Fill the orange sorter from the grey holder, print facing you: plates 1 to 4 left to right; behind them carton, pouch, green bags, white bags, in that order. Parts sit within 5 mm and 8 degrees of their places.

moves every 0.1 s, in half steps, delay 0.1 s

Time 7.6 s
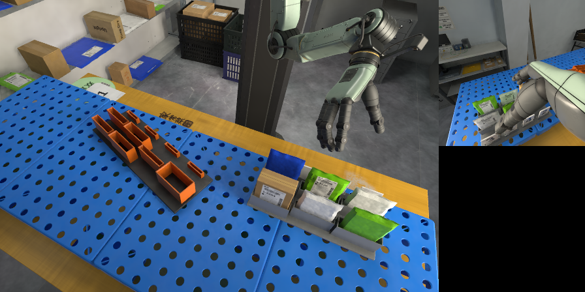C550 R581610349526577441410498457115t519487648i527625649m505626650r484626645e558613464

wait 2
Ri501500500m501500500r500488501
Ri502500500m502500500r500451492
Ri503500500m502500500r502430465
Rm502500500r503439437
Rr504471444
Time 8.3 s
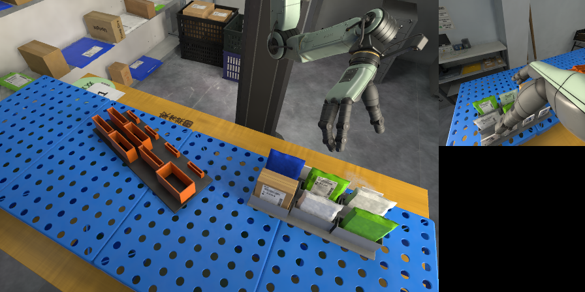C550 R581610349526577441410498457115t519487648i529625649m507626650r483577636e558613464

hold
Rr500500491
hold
R500500500501500502500
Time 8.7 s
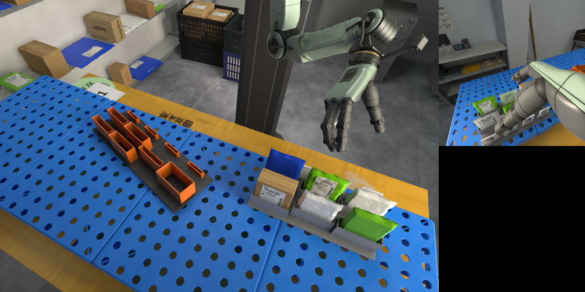C550 R581610349526577441410498457115t519487647i530625649m508626650r487549581e558613464

R503502501505498504500
R507510500511494512500
R512518499520490523500i500499501
R518526498529482536500t500504501i500494501m500496500
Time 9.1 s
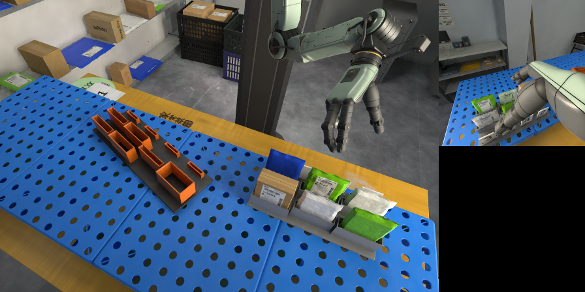C550 R582611349524580445411496455115t519487647i530625649m508626650r487548580e559613463

R523536499534476552500t500507501i500490501m500493500
R529544500536470560500t500510501i500489500m500490500
R530548502531468564500t500510500m500489500
R531554503524464565500t500510500i501495499m500489500
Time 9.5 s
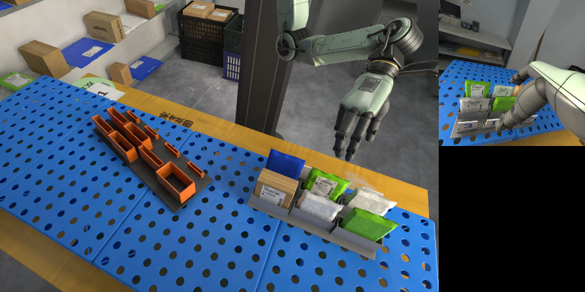C550 R586621350494596472428477435100t520496649i530613651m508617650r487548580e567609455

R529562504521460568500t500511500i501493500m500489500
R523570502515462562500t500511500i500490500m500489500
R515576497509468549500t500511500i500489500m500489500
R507570496507478532500t500511500i500489500m500489500
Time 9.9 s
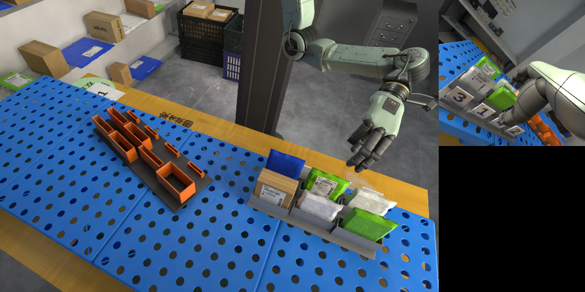C550 R590633351458589480460462416079t520507649i531605650m508605650r487548580e570609456

R501558497504488517500t500510500i500489500m500489500
R498540497t500510500i500489500m500489500
R499522498500498500500t500509500i500489500m500489500
R499508498t500509500i500489500m500489500
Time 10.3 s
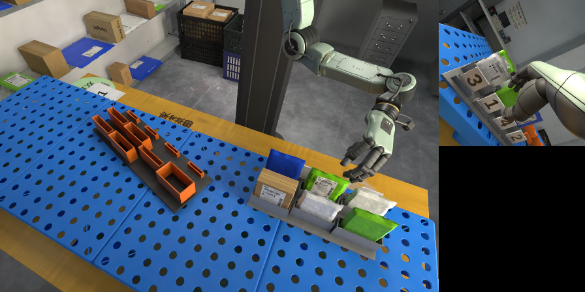C550 R590645350446581478476460411053t520520649i531591650m508591650r487548580e570609457

Rt500509500i500489500m500489500
R498500501t500510500i500494500m500495500
Rt500509500i500494500m500495500
Rt500504499i499495499m500496499r500500499
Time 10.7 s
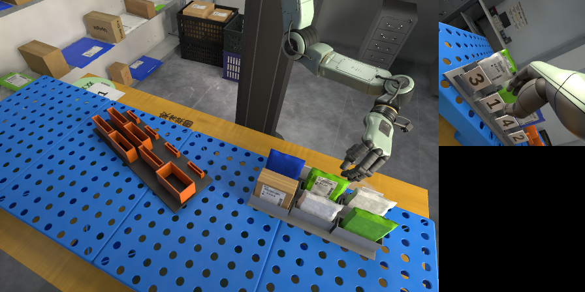C550 R590646350446581478477461411029t520531649i531579650m508578650r487548580e570609458

Rt500499500i500498500m500499500
R499502498t500501500m500499500
R498508497t500509498i500496499m500496499r500500499
R496518493t502520494i499490497m500491496r500500497
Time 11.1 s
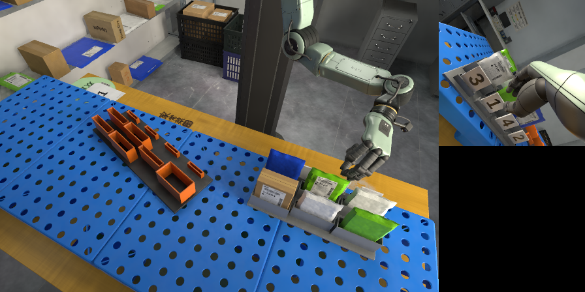C550 R590647350446582478477461411023t520534649i531575650m508576650r487548579e570609458

R494530492t500499500i500499500m501500500r500500501
R496538493t500500501i500499500m500500501r499500500
R498540497t499490504i501504502m500503503r500500502
R500530500t499499502i500497501m500497501
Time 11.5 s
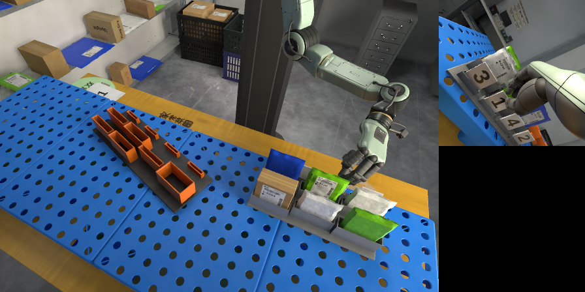C550 R589653348446581478477461411011t520542647i530571649m508573649r487548579e570609456

R501518502t500503501m500496501
R501508502t500506500i500494500m500495500
R500502500t500507500i500494500m500494500
Rt500506500i500494500m500494500
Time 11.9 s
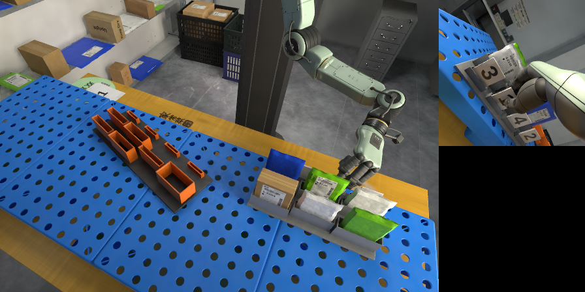C550 R589657348446581478477461411007t520543649i531568650m508569650r487548579e570608456

Rt500501500i500498500m500494500
Rt501511496i499494497m500496497r500500499
Rt502521492i498490496m499493495r500500496
Rt503528488i497488494m499491493
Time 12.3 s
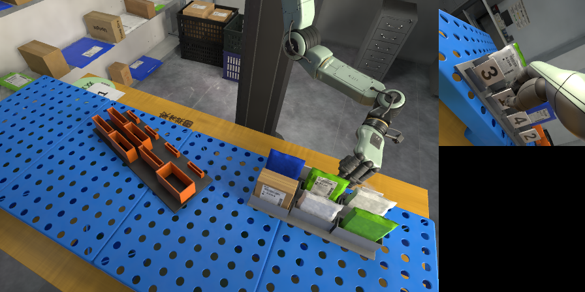C550 R589657348446582478477461411002t520544650i531565651m508564651r487548579e570608456

Rt503526489i497488495m499490494r500500496
R500498500497500499500i497487495m499489495r500500497
R500496500t503525490m499488494r500500497
R499492503r500500497
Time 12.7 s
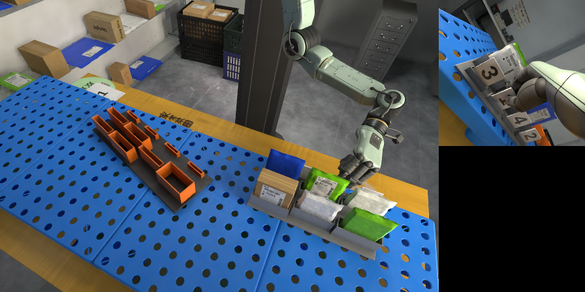C550 R589657348447582478476460411000t520547648i531565650m509565649r487548574e570609456

R503478508r500501497
R504462514
R500444514m498489495r500501497
R492430513498498501500
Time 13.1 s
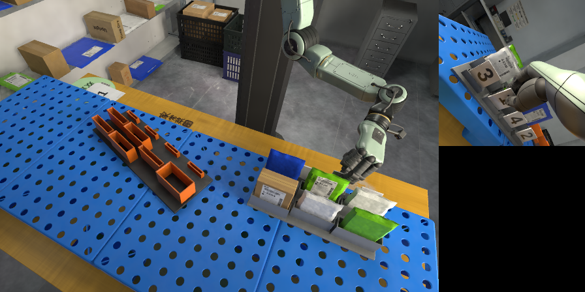C550 R590653350447582477476460412000t520547648i532564650m509564649r487549571e569609458

R470422513
R440422518501500502500r499501498
R411432528505504504500
R393448538508508502500
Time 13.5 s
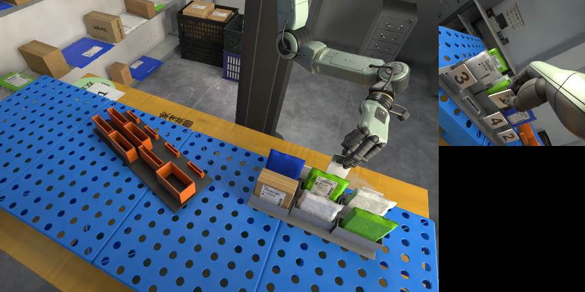C550 R583636353447581476477459411000t520546649i532563650m509564649r487550568e564612463

R383466544512514499500
R377480546514516500500
R374488541514518500500
R370494536513520498500
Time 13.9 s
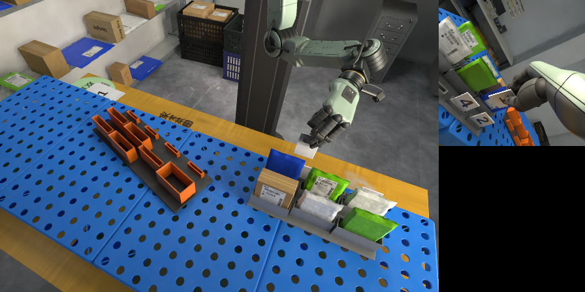C550 R559628363446583487470467410000t520546649i532563650m509564649r486551567e555615471

R369502527512520497500
R367508517512520497500
R365512503511520495500
R366518493508520494500
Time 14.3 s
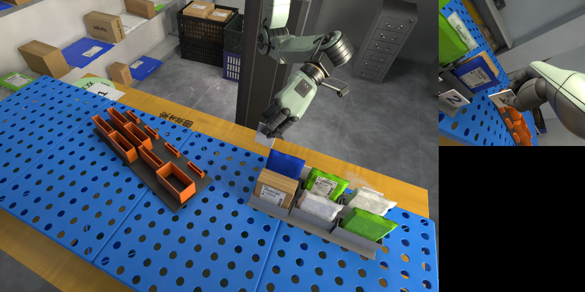C550 R530628371449586503457477413000t520546649i532563650m509564649r486551567e549616475

R366524483506520494500
R367528478504520492500
R379534477503518493500
R393542477501514494500
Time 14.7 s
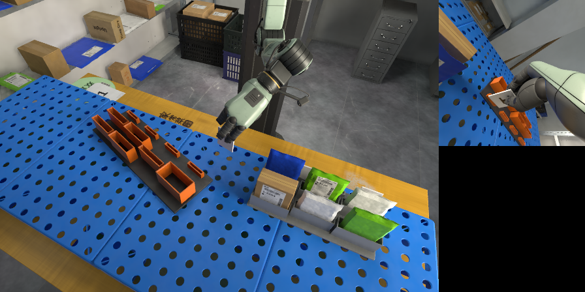C550 R502632369456589515443485419000t520546649i532563650m509564649r486551567e545615468

R420548481501512497500
R449552488499508498500t504526490i496488495r500501500
R476546492
R491534497
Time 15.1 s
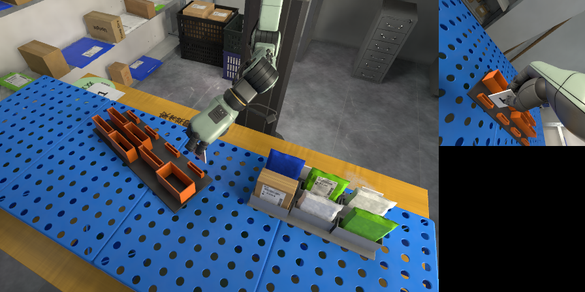C550 R483644366461590520435488425000t520546649i531564650m509564649r486551567e540613462

R497522499
R500512500
R500506500
hold
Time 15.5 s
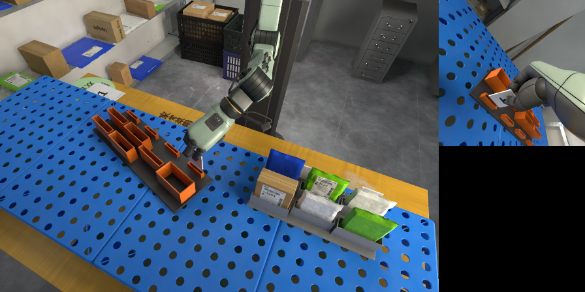C550 R483647365461590519435488425000t520547649i530564650m509564649r486552567e540613463

hold
hold
R499502498
R497504499498500501500
R494504499
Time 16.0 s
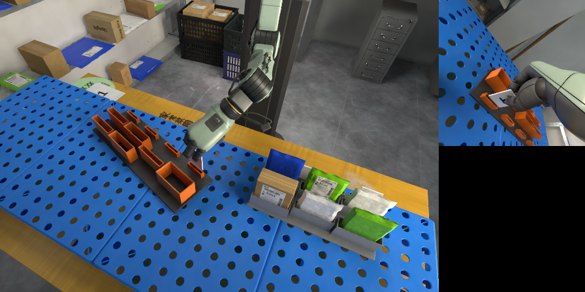C550 R483648365460590519435487425000t520547649i530564650m509564649r486552567e540613463

R494504499497500499500
R494504499
R496504501497500502500
R497506499
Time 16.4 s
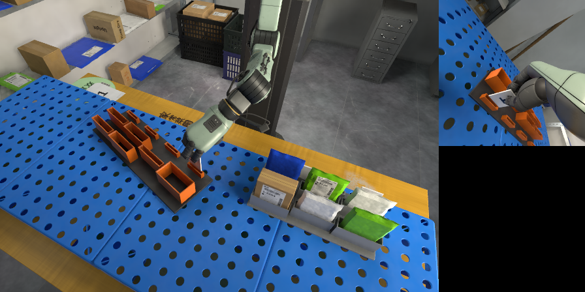C550 R481649365460590518435486425000t520547649i530564650m509564649r486552567e540613463

R498508501
R498510501
R500510500
R500510500
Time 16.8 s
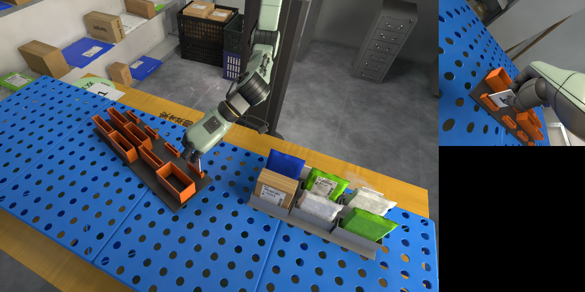C550 R481651365459590516436485425000t520547649i530564650m509564649r486552567e540614464

R500512500
R500516500
R499500498500500500500
R500500500
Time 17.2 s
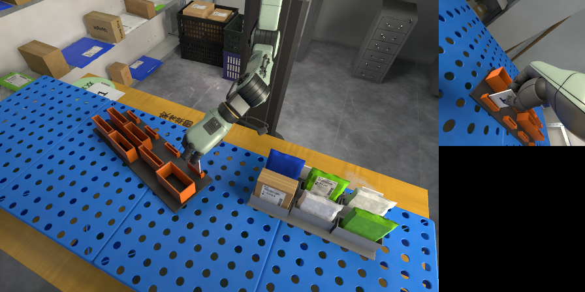C550 R481651365459590516436484425000t519547649i530564650m509564649r486552567e540613464

hold
hold
hold
hold
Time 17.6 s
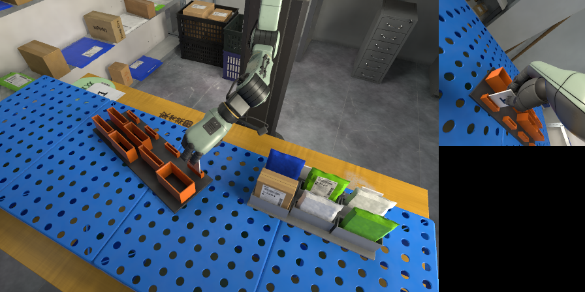C550 R481651365459590516436484425000t519547649i530564650m509564650r486552567e540614464

R500500500502500499500
R501496502
R500490500
R500486500
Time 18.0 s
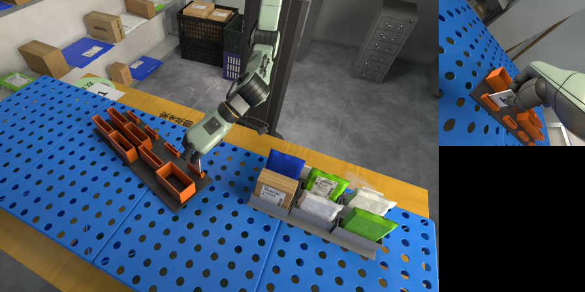C550 R481651365460590517436485425000t519547649i530564650m509564650r486552567e540614464

R500488500
hold
hold
R500498500
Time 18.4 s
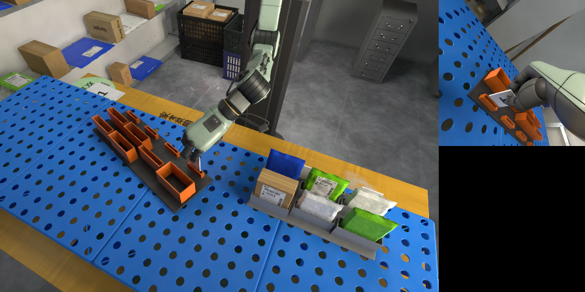C550 R481649365459590517436485425000t519547649i530564650m509564650r486552567e540614464

hold
R500498500
hold
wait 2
R499504498501502497500t505526489i498488495
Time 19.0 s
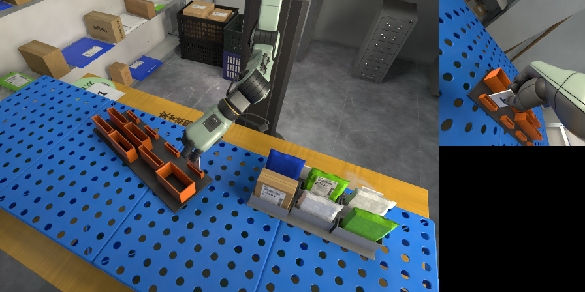C550 R481649365459590517436485425000t519547649i530564650m509564650r486552567e540613464

R499508498502504496500
R499508498
R500510500
R501510502
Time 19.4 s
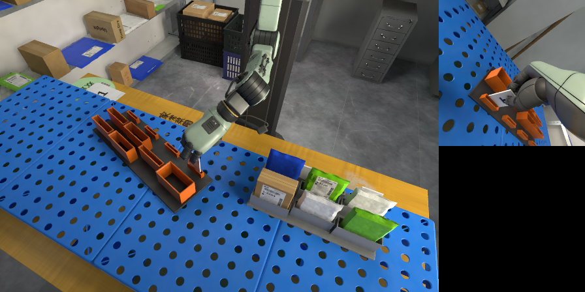C550 R481650365461590518434487426000t520547649i531564650m509564650r486552567e540613462

R501510502
R500510500
R500514500
R500518500
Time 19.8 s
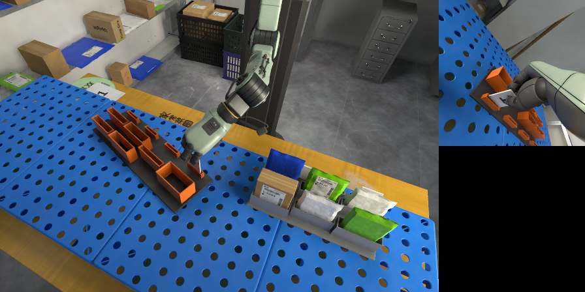C550 R481651365461590518434486426000t519547649i531563650m509564650r486552567e540613463

R499502498500500500500
R500500500
hold
hold
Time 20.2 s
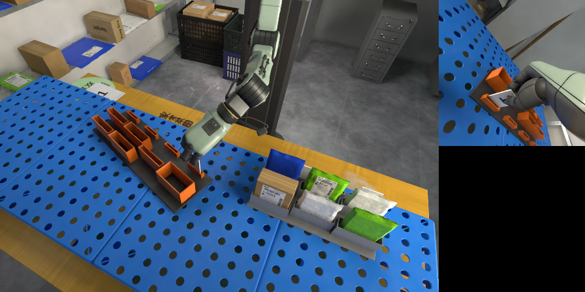C550 R481651364461590518434486426000t519547649i531564650m509564650r486552567e540613463

hold
hold
R501500502
R501498502
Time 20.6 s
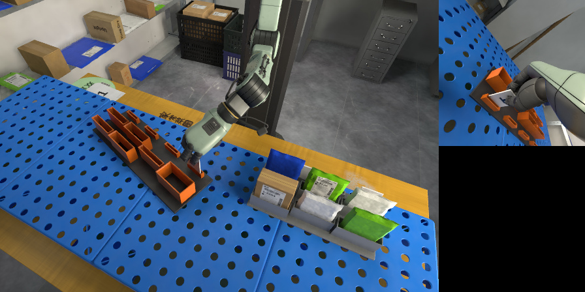C550 R481651365461590518434486426000t520547649i531564650m509564650r486552567e540613463

R500492500
R500486500
R500488500
R500494500502500499500
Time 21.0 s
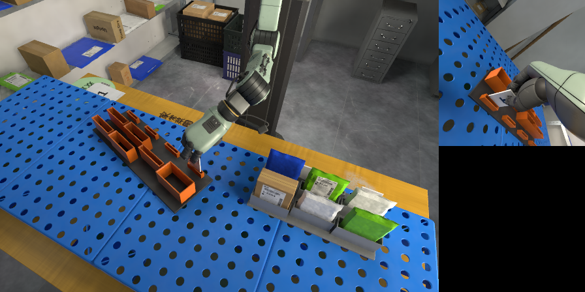C550 R481649365461590518434486426000t520547649i531564650m509564650r486552567e540613463

hold
R500498500
R500498500
hold
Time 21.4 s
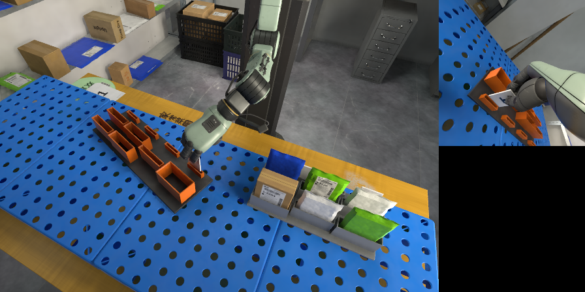C550 R481649365461590518434487426000t520547649i531564650m509564650r486552567e540613462

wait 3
R501502502t506526489
R502504503498502501500
R502506503
R501506502
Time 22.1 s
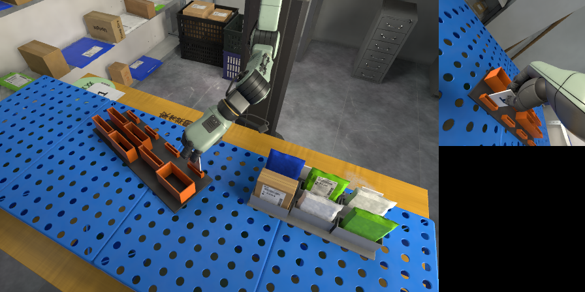C550 R481649365461590518434486427000t520547649i531564650m509564650r486552567e540613463

R500508500501500502500
R500510500
R500510500
R500510500
